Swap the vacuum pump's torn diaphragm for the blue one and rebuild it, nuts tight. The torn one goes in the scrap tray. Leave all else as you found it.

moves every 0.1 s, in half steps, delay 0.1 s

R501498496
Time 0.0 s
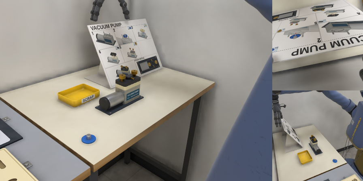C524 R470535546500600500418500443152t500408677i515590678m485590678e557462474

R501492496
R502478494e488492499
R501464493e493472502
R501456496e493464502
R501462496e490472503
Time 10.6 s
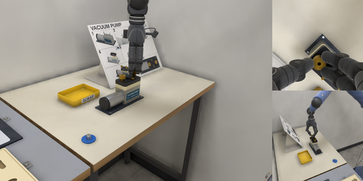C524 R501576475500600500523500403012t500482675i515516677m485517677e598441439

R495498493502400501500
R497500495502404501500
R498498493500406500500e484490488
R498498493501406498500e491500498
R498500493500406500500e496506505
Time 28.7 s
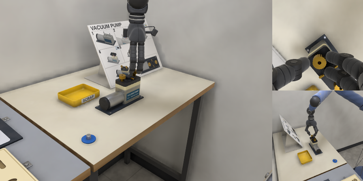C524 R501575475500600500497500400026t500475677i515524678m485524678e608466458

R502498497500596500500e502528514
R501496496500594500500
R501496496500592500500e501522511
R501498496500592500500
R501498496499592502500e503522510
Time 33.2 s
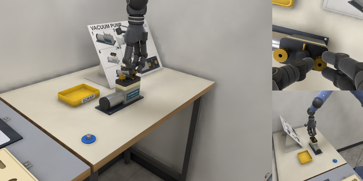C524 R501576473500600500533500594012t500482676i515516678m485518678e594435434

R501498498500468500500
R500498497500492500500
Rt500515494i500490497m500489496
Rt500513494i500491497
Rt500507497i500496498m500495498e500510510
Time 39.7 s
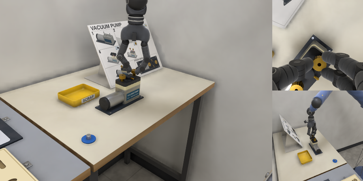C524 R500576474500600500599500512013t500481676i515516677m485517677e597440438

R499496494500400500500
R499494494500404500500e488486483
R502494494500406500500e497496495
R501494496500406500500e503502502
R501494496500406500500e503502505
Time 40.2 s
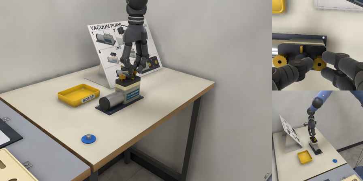C524 R501576474500600500550500587013t500481676i515516678m485517677e594435434

R502494497500414500500e502504507
R501494496500446500500e505510509
R500494497
Re503512512
Rt500511496i500492497m500492497
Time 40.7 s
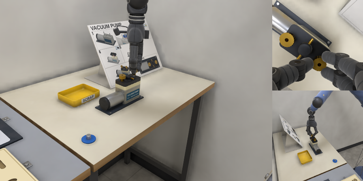C524 R501575473500600500510500599013t500481676i515516678m485517677e596436435

Rt500510496
hold
R499494494
R498482483500504500500e510508510
R496470466500508500500e522516520
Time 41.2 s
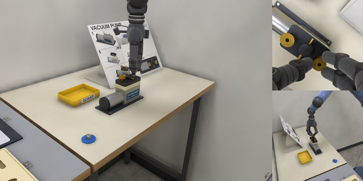C524 R501574472500600500512500599013t500481676i515517678m485517677e597436436

R491470440500516500500e528532532
R486478415500522500500e523544541
R484492401500526500500t500512495i500491497m500491497e506534531
R482508397498526499500t500514494i500489496m500490496e486520514
R482526400498526499500t500516493i500488496m500488496
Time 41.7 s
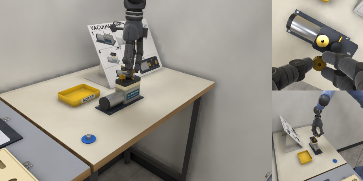C524 R497570450499600500532500595013t500481676i515517678m485517677e601443442

R485544406500524500500
R487560416500522500500
R488568424497520500500
R489572430497518500500
R490570436500516500500e456540517
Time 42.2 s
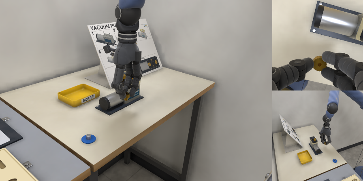C524 R494587428500600500551500586013t500482675i515517678m485517678e591452446

R493558451500512500500e463534512
R496544466499508502500e476530511
R498534480499504502500
R500526490t500510496i500492497m500492497
R499516494t500503499i500497499m500497499
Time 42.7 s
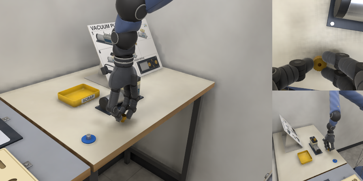C524 R492600420500600500557500582013t500482675i515517678m485517678e583458448

Rt500499500i500501500m500501500
Rt500498500i500502500m500502500
Rt500497500i500503500m500503500
Rt500497500i500504500m500504500
hold
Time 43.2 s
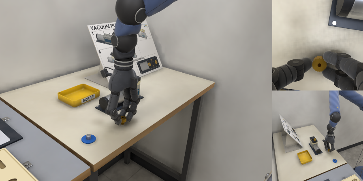C524 R492601420500600500557500582020t500478676i515520678m485521678e583459449

hold
Rt500499500i500503500m500502500
R501494498t500497500i500504500m500503500
R500478500500502500500
R500460503500504500500t500497501
R500444520500512500500
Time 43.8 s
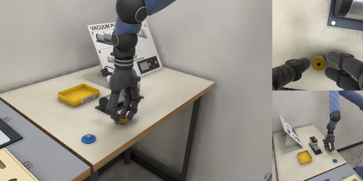C524 R492598421500600500557500582028t500474676i515525678m485525678e585457448

R497436539500520500500
R495432555500526500500
R494432562501530498500e527476491
R494432562501532498500e521476489
R494434562501532498500
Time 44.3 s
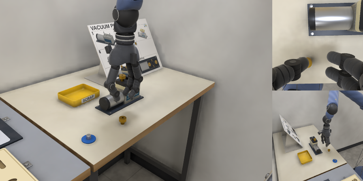C524 R492581434500600500574500567030t500473677i515526678m485525678e594450446

R494450562500532500500
R496466563500532500500
R496482563501532498500
R496492560503532500500
R496498550503526500500
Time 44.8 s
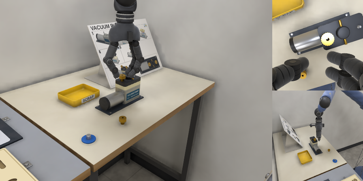C524 R491571452500600499591500541030t500473677i515526678m485525678e597451447

R499498537501526498500
R498496519502552501500e497516510
R498496503502582501500e503522515
R500498497500596500500
R500498497500598500500
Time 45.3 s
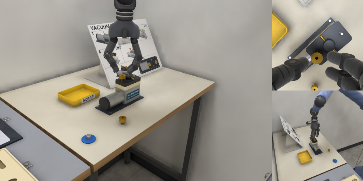C524 R490571460500600500599500489030t500473677i515526678m485525678e597456451

R500498497500598500500e499528517
R498498496500598500500
R498498496500596500500
R501498498501594498500
R500496497500594500500e499522512
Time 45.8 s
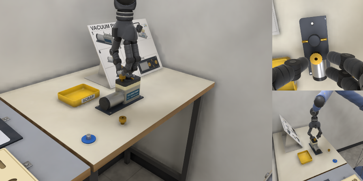C524 R490571460499600500550500413030t500473677i515526678m485525678e598463455

R498498496500594500500
R500496497500594500500
R500498497500594500500e500526513
R500498497500594500500
R498496496500592500500e498512506
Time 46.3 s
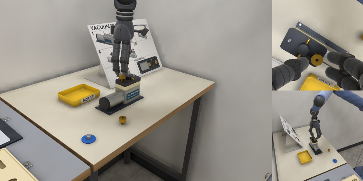C524 R490571460500600500463500407030t500473677i515526678m485525678e598469458

R500498497500588500500e497490495
R500498497500586500500
R498496496500586500500e499514507
R500498497499586502500e501512506
R500498497500586500500e499490494
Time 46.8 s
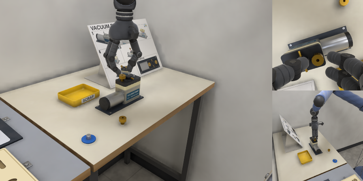C524 R490571460500600500406500467030t500473677i515526678m485525678e598469458

R501498496500586500500e498494496
R498494496500586500500
R500498497500586500500e501522511
R501498498500586500500e500504503
R500498497500566500500e501486493
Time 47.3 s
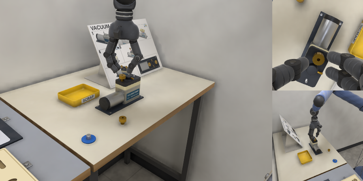C524 R490571460500600500412500547030t500473677i515526678m485525678e598469458

R498496496500532500500
hold
hold
hold
R501508498t500503499i500498500m500499500e500498500
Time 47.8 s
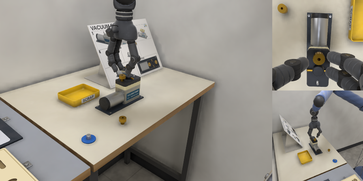C524 R490571460500600500424500566030t500473677i515526678m485525678e598467457

R501518496t500507498i500495499m500495499e500494497
R501520496t500503499i500498499m500499499e497496498
R500518497t500507498i500495498m500495498e497496498
R498512499t500502501i500496501m500495501e498492496
Rt500502501i500497501m500492501e499490494
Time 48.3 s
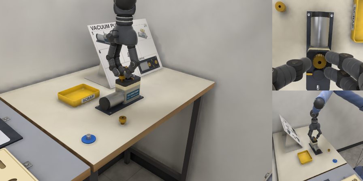C524 R490576460500600500424500565020t500479675i515521677m485522677e597464455

Rt500496501i500498501m500498501e502494497
Ri500495500e501496498
Rt500502499i500498499m500498499e500496497
R501498496502492501500t500508498i500495498m500494498
R501498496502460501500t500514496i500492497m500490497
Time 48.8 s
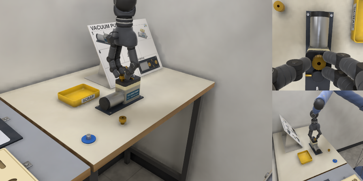C524 R490576460500600500424500565017t500478676i515518678m485518678e597463455

R501498498500426500500i500491497m500490497e496486492
R500498500501408498500t500511496i500490496m500490496
R500498500501402498500t500512495i500489496m500489496e491478485
R500498500500402500500t500514494i500487495m500488495
R498498499500402500500e491476483
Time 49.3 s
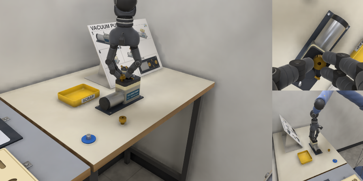C524 R490576460500600500400500494012t500482675i515517677m485516677e596457451

R498498499501402498500
R498498499501402498500e486476482
R498498499500402500500
R498498499500404500500e488476480
R498498499500402500500
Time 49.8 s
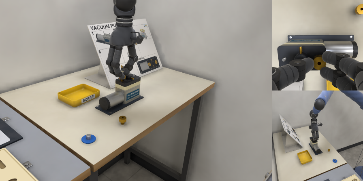C524 R490576461500600500446500416012t500482675i515517677m485516677e593448445

R498498496500402500500e486476476
R498500496500402500500
R498500496502400501500e481474475
R498500496502400501500
R498500496501398498500
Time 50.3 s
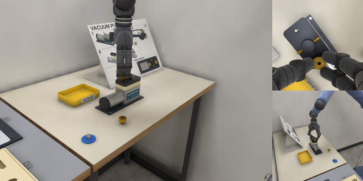C524 R489576461499600500537500407011t500483675i515517677m485515677e589440437

R498500496501398498500e475476467
R498500496500398500500
R499500494500396500500e478476467
R501500496500398500500
R501500496500404500500
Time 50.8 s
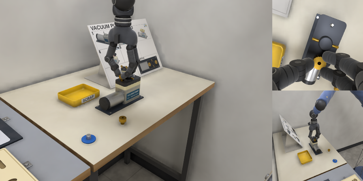C524 R489576460500600500598500479011t500483675i515517677m485515677e584432427

R501500496500406500500e489496494
R501500496500406500500e498506506
R501502496500406500500e498508506
R501502496502408501500e496506505
R501500496503406500500e496506505
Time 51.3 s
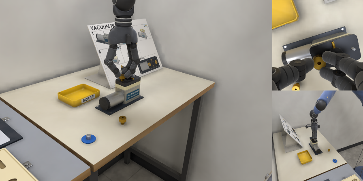C524 R489576460500600500577501564011t500483675i515517677m485515677e583430425

R501502496501406498500e495508506
R500502497500406500500e497508508
R500502497500418500500e497506508
R500502497501454498500
hold
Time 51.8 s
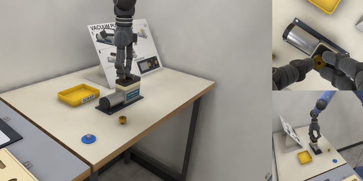C524 R490576460500600500506500600011t500483675i515517677m485514676e583430425

hold
R498500496t500512496i500489496m500491497e505514517
Rt500505498i500495498m500496499e510518523
R500498497t500499500i500501500m500501500
R500498497500508500500t500498500i500502500m500502500e513524528
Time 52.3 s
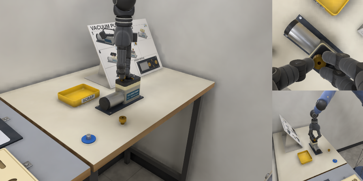C524 R490576460500600500504500600011t500482675i515517677m485515677e584432427

R497498498500544500500t500497500i500503500m500503500e532558566
R497496500500584500500t500497500i500503500m500503500e533566572
R497496500500600500500
R495496496500600500500
R497496495500598500500
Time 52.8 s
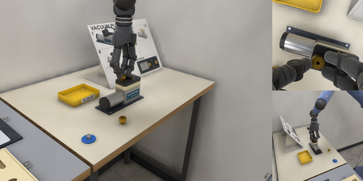C524 R489576460500600500561500579020t500478675i515521678m485519677e592444441

R498496499500598500500i500501500m500502500e505532527
R499498502500598500500t500498501i500502500m500504501
R499498502500598500500t500497501
R500500500500598500500m500503501
R500498500501596498500e501530521
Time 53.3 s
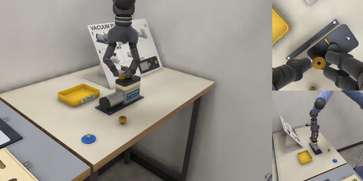C524 R489575461499600500600501497024t500476676i515523678m485522678e595453448

R500498497501596498500
R500496497500598500500m500501500
R501498498500598500500e505532519
R503498500500598500500t500499500
R501498498500598500500
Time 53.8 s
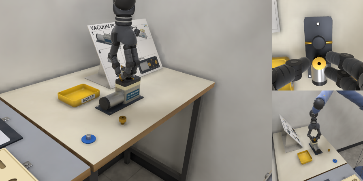C524 R489575461500600500557500418026t500475676i515524678m485524678e596460453

R500498497500598500500e502528517
R501496496500596500500
R502496497500596500500
R502498497500596500500e503528515
R502498497500594500500
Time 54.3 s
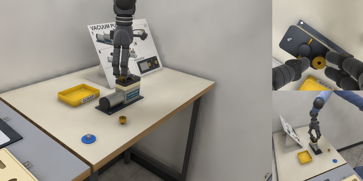C524 R490575461500600500467500406027t500475676i515524678m485524678e598467457

R501498496500592500500e501524511
R499498494500594500500
R499498494500594500500e499524512
R501498496499592502500
R501498496499590502500e500500500
